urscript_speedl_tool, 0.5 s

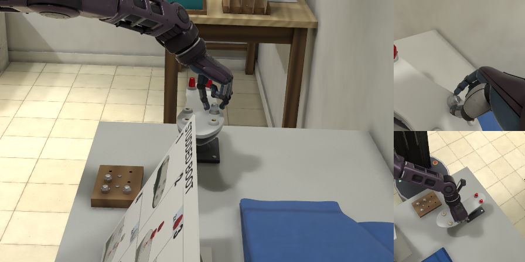R 59 531 1256, 0 100 -1, 100 0 0, 10, tips 9 24 104, 17 55 105, 6 37 60, -8 33 54, -18 33 48. Base. Camera 1499, 2 43 90, 100 -4 0

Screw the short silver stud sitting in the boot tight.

speedl(in_tool([0.000, 0.000, 0.000, 0.00, 0.00, 0.00]), a=5)
rq_move(255)
set_thumb([0.015, 0.033, -0.005])
set_index([-0.007, -0.034, -0.010])
set_middle([0.000, 0.000, 0.000])
set_ring([0.000, 0.000, 0.000])
set_little([0.000, 0.000, 0.000])
set_base([0.000, 0.000, 0.000])
